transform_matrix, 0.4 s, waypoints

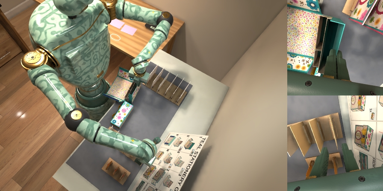R 638 -269 960, -3 1 -100, 100 0 -3, 28. L 384 75 949, -1 -1 -100, 98 18 -1, 0. Base. Camera 667 -402 1875, -20 41 -89, 83 55 7
right matrix: -0.003 0.999 -0.032 0.638 1.000 0.004 0.005 -0.269 0.005 -0.032 -0.999 0.960; gripper: 0.028
left matrix: -0.180 0.984 -0.011 0.384 0.984 0.180 -0.009 0.075 -0.007 -0.012 -1.000 0.949; gripper: 0.000
base: 0.000 0.000 0.000

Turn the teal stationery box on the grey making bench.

right matrix: -0.004 0.999 -0.032 0.638 1.000 0.004 0.005 -0.269 0.005 -0.032 -0.999 0.960
left matrix: -0.180 0.984 -0.006 0.385 0.984 0.180 -0.016 0.075 -0.014 -0.009 -1.000 0.950; gripper: 0.015
